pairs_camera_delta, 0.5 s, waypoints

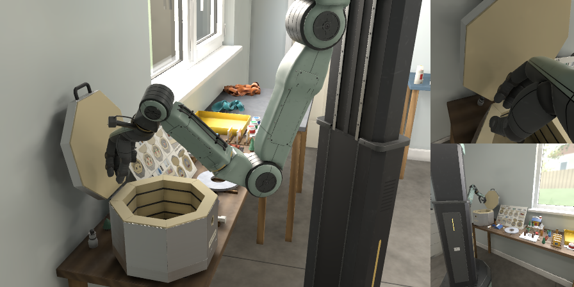R -261 80 1236, -21 95 25, -49 -32 81, 24, tips 20 33 148, 30 76 149, 8 77 149, -14 48 79. Base. Camera 846, 1 -93 -38

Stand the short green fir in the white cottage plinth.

position x=+18 y=-5 z=+81 rotation rx=+9.1 ry=-26.4 rz=-12.1 grip=+3 thumb thumb_x=-1 thumb_y=+0 thumb_z=+0 index index_x=+0 index_y=+3 index_z=+0 middle middle_x=+0 middle_y=+3 middle_z=+1 ring ring_x=+0 ring_y=+0 ring_z=+0 | base forward=+0 left=+0 turn_left=+0.0
